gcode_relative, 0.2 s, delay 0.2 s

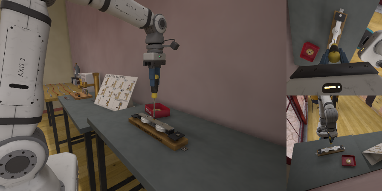R 502 127 1078, 2 0 -100, -84 -55 -1, 31. Camera 220 -402 1170, 39 89 -24, 92 -40 0

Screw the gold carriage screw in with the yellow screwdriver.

G91 G1 X0.1 Y0.1 Z0.0 A-0.1 B0.2 C-23.7 S21.0
